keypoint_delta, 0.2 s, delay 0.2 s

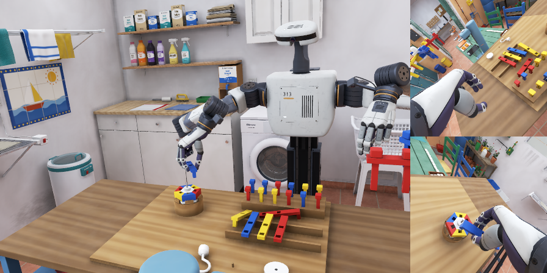R -79 419 1077, 0 99 -11, -98 -3 -21, 16, tips 16 32 124, 24 62 125, 6 63 126, -10 43 56, -22 41 51. L 438 329 889, -8 100 3, 62 2 78, 33, tips 15 -23 124, 24 -71 125, 7 -70 125, -10 -40 66, -21 -39 60. Base. Camera 570, -2 28 96, 100 8 0

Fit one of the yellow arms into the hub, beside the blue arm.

R475527500481502522509503531t501517494i499492498m499490496r500499500l501500500 L374512529537500462507502500t500500500i500500500m500500500l500500500 B500500500
